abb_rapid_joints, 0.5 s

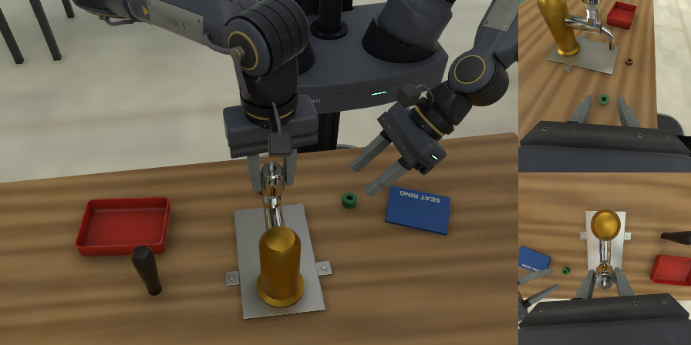R joints 37 51 75 82 -65 95 -145, 520 -233 156, 1 0 -100, 5 -100 0, 35. L joints -7 45 13 105 34 24 81, 461 -68 62, 8 -69 -72, -99 -11 0, 47. Torso joints 455. Camera 973 -305 658, -68 8 -73, 16 99 -4
T_ROB_R: MoveAbsJ [37.0,51.2,74.9,82.4,-65.2,95.0,-144.9], vmax, fine, tool0;
T_ROB_R: g_MoveTo 35.0;
T_ROB_L: MoveAbsJ [-6.8,44.7,12.7,104.6,33.7,23.9,80.6], vmax, fine, tool0;
T_ROB_L: g_MoveTo 47.1;
Set_torso [455.1];

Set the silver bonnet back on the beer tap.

T_ROB_R: MoveAbsJ [37.2,51.3,74.7,82.7,-65.2,94.7,-144.8], vmax, fine, tool0;
T_ROB_R: g_MoveTo 24.9;
T_ROB_L: MoveAbsJ [-6.9,44.6,12.7,104.6,33.6,23.9,80.6], vmax, fine, tool0;
